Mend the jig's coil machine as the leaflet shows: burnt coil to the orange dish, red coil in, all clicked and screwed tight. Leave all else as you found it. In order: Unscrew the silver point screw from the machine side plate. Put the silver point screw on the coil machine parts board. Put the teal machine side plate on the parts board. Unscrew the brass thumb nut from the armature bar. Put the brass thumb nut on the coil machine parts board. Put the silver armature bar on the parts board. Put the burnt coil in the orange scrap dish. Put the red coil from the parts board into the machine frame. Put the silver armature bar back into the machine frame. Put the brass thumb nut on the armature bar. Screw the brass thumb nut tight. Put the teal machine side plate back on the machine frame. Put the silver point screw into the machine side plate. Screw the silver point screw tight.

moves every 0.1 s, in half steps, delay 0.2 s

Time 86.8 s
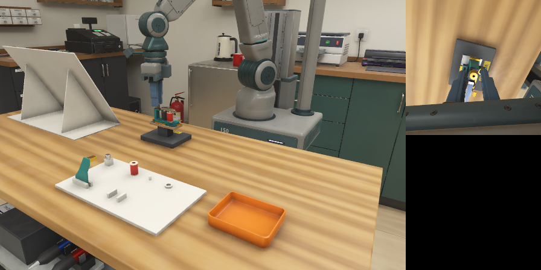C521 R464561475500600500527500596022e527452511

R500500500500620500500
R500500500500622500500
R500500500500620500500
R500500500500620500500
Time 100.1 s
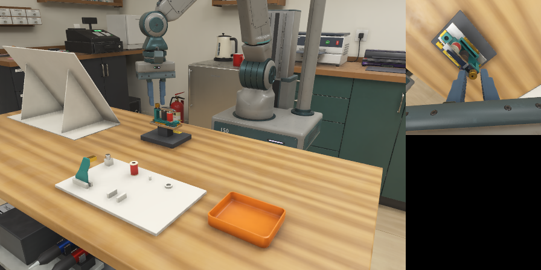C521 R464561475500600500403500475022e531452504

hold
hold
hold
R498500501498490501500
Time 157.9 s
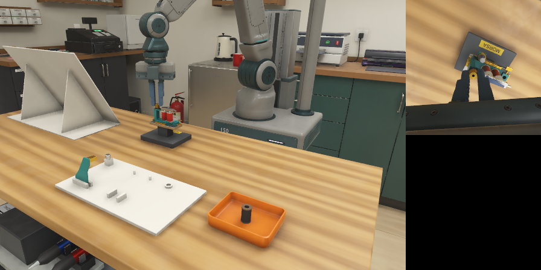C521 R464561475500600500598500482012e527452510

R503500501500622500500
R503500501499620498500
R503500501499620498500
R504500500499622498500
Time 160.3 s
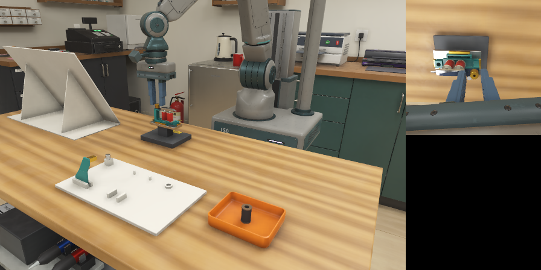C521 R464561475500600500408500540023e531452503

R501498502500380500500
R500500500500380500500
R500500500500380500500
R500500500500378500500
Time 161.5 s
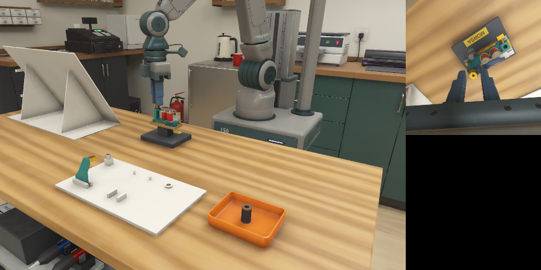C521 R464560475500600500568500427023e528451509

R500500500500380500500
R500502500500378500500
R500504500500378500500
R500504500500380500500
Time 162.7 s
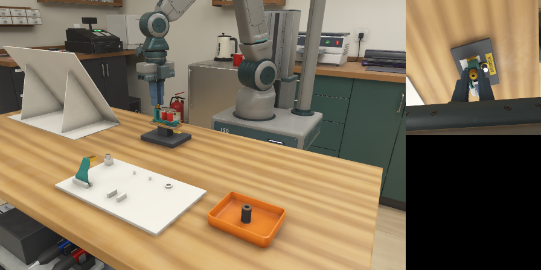C521 R464561475500600500571500570013e527452512

R500500500500620500500
R501500502500622500500
R503500501500622500500
R503500501500620500500
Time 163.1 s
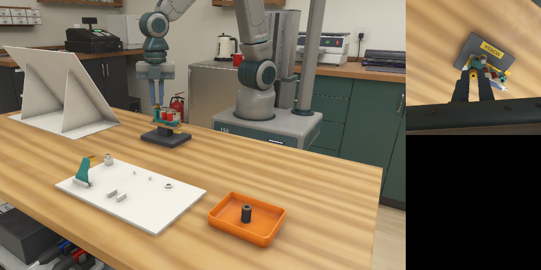C521 R464561475500600500600500493013e527452510

R503500501500620500500
R503500501500622500500
R503500501500622500500
R503500501500620500500
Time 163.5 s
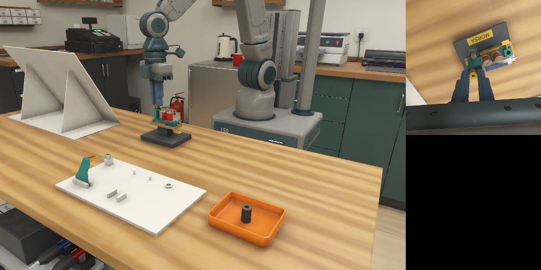C521 R464561475499600500547500412013e529452509

R503500501499620498500
R503500501499620498500
R502500499499620498500
R502500499500622500500
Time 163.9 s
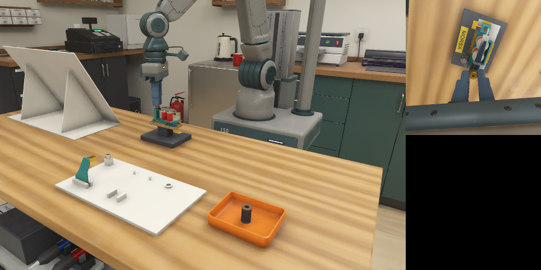C521 R464561475499600500472499404013e529452507

R502500499500622500500
R502500499499620498500
R502498499499620498500
R502498499500620500500
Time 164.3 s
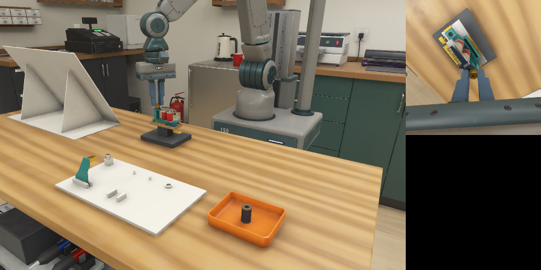C521 R464561475500600500404499472013e530452505

R502498499500612500500
R502498499499570498500
R502498499500526500500
hold
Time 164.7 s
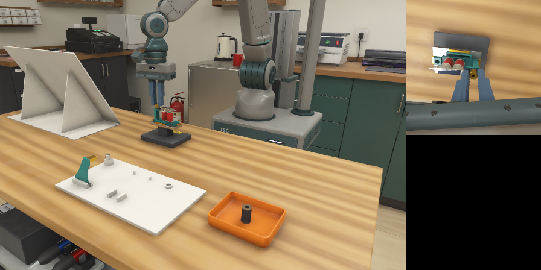C521 R464561475499600500409500542013e531452503

hold
R502498499499498498510
hold
R500498500500492500500
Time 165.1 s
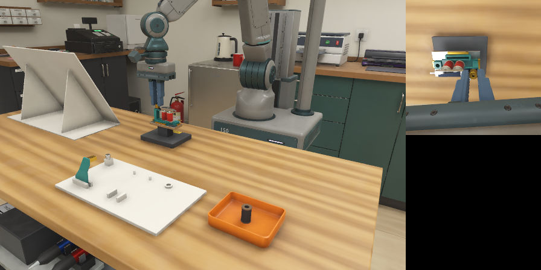C521 R464561475499600500411500546016e532452503

R498496501501452502500
R498494501500406500500
R500496500500384500500
R500500500500380500500
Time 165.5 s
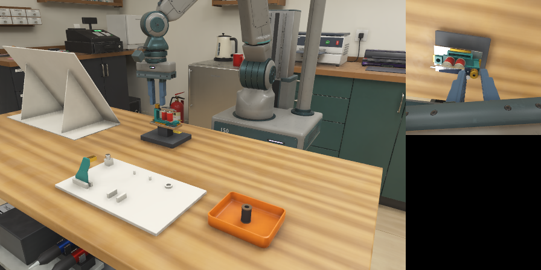C521 R464560475500600500403500524023e531452504

R500500500500380500500
R498500501500380500500
R500500500500378500500
R500500500500378500500
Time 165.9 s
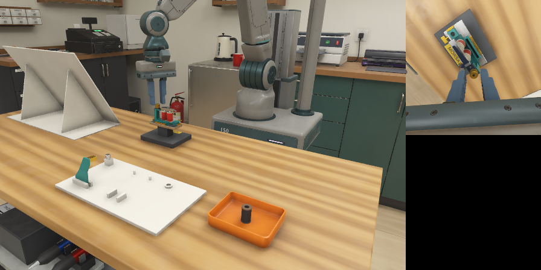C521 R464560475500600500420500440023e530452506

R500500500500380500500
R500500500500380500500
R500500500500380500500
R500500500500380500500
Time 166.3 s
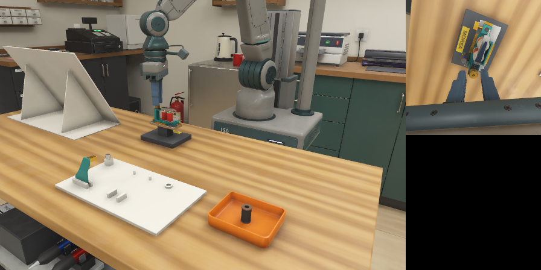C521 R464560475500600500497500400023e530452508

R500500500500378500500
R500500500500378500500
R500500500500380500500
R500500500500380500500
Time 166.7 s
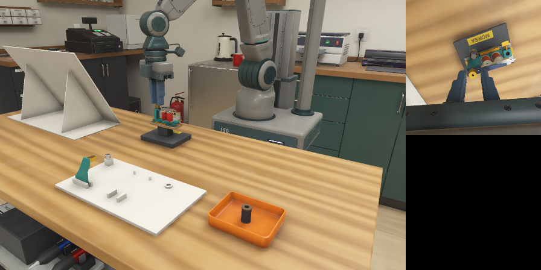C521 R464560475500600500576500435023e529451509

R500502500500380500500
R500502500500380500500
R500504500500380500500
R500504500500388500477
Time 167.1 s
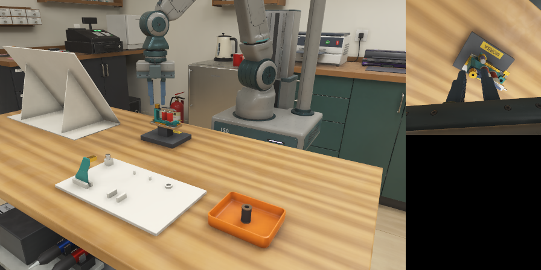C521 R464560475500600500598500518023e528451510

R500502500500430500500
R501500502500474500500
hold
R500500500500508500500
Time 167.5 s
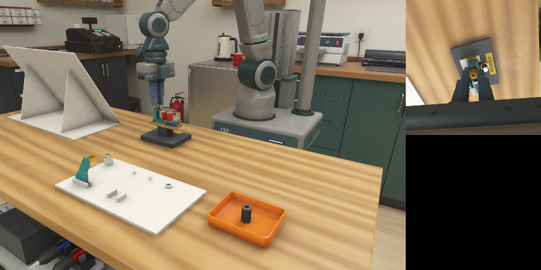C521 R464561475500600500568500574012e527452511

R500500500500550500500
R500500500500594500500
R500500500500614500500
R501500502500618500500
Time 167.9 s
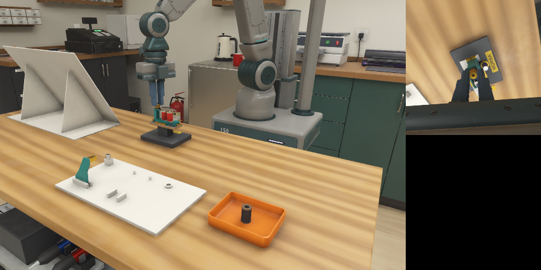C521 R464561475500600500583500556012e527452511

R501500502500620500500
R501500502500622500500
R501500502500622500500
R503500501499622498500
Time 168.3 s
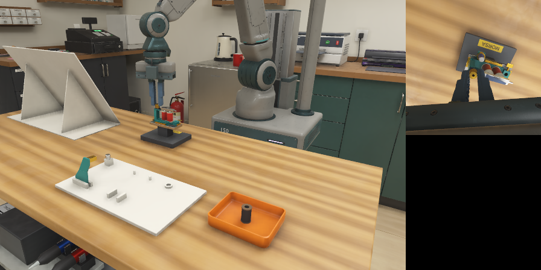C521 R464561475499600500596500472012e528452510

R503500501499620498500
R503500501499620498500
R503500501499622498500
R503500501499622498500
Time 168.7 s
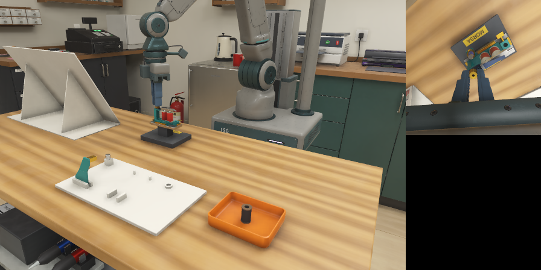C521 R464561475499600500538500407012e529452508

R502500499499620498500
R502500499499620498500
R502500499500620500500
R502498499500622500500
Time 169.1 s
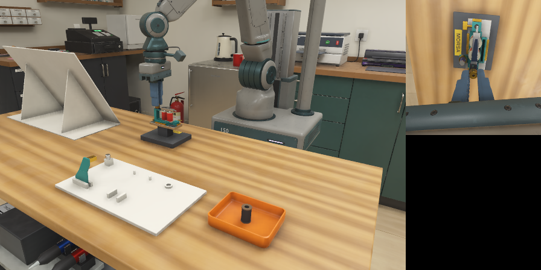C521 R464561475500600500442499419012e530452506

R502498499500622500500
R502498499500620500500
R502498499500620500500
R502496499500610500500
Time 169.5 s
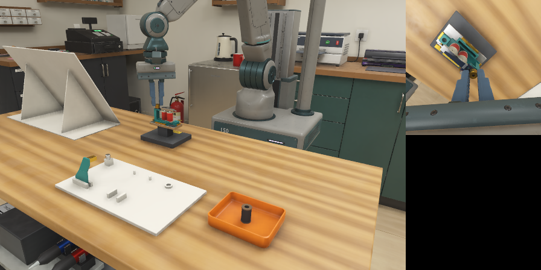C521 R464561475500600500401500483012e531452505

R501496497500570500500
hold
R499496498500504500500
hold
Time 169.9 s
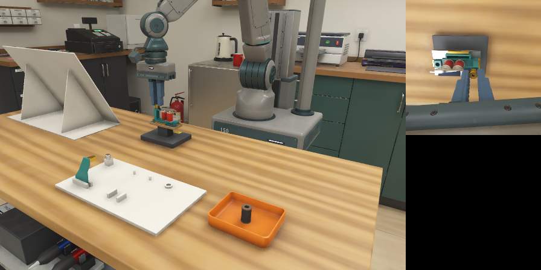C521 R464561475500600500411500546012e532452503

R499496498500498500511
hold
R500498500
hold
